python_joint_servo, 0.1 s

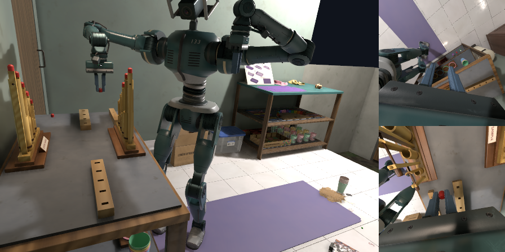R joints 112 60 -112 116 -81 84 4, 405 -264 220, 0 -1 -100, 75 -66 0, 15. L joints 111 75 -77 123 -66 114 -35, 316 315 365, 0 0 -100, 100 2 0, 31. Torso joints 429. Base. Camera 1231 541 456, -87 -37 -33, -42 90 8
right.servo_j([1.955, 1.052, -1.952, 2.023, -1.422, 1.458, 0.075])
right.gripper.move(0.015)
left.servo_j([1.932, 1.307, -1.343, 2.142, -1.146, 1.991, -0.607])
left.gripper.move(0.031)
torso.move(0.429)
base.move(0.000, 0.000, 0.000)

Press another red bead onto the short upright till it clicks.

right.servo_j([1.962, 0.922, -1.894, 2.029, -1.362, 1.468, 0.206])
right.gripper.move(0.000)
left.servo_j([1.931, 1.308, -1.343, 2.142, -1.146, 1.990, -0.608])
